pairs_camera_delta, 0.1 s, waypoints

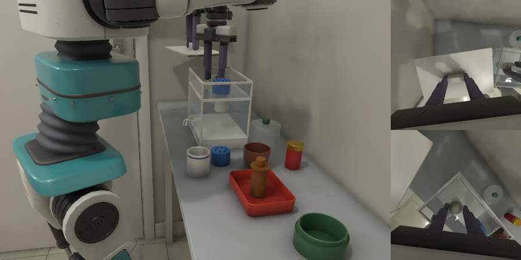R 64 -179 1076, -2 93 37, 77 24 -59, 44. L -11 -333 1252, -2 93 36, 41 34 -85, 49. Base. Camera 420, 2 -93 -37

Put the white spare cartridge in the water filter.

R: position x=-1 y=-1 z=-1 rotation rx=-0.1 ry=-0.1 rz=+0.0 grip=+1 | L: position x=+0 y=+0 z=+0 rotation rx=+0.1 ry=+0.1 rz=+0.1 grip=-10 | base forward=+0 left=+0 turn_left=+0.0
